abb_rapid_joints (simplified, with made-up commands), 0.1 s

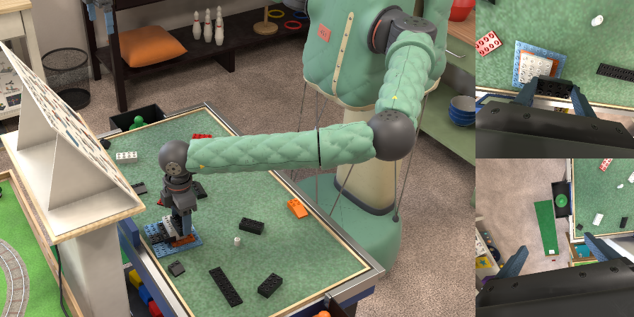R joints 104 59 -85 97 -81 105 -140, 774 -412 368, 0 0 -100, 0 100 0, 110. L joints 94 39 -102 82 95 -81 33, 914 250 103, -1 0 -100, 16 99 0, 62. Torso joints 556. Base. Camera 1489 1254 1198, -48 -63 -61, -80 60 1
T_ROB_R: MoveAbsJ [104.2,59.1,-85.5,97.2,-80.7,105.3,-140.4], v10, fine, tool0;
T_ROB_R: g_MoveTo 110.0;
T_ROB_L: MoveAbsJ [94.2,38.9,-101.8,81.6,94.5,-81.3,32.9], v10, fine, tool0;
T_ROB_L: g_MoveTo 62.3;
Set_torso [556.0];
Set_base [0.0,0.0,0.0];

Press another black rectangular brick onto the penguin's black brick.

T_ROB_R: MoveAbsJ [104.6,58.9,-85.3,97.0,-80.5,105.7,-140.4], v60, fine, tool0;
T_ROB_L: MoveAbsJ [94.4,35.3,-101.8,78.5,94.9,-81.0,31.9], v300, fine, tool0;
T_ROB_L: g_MoveTo 52.7;
Set_torso [551.8];
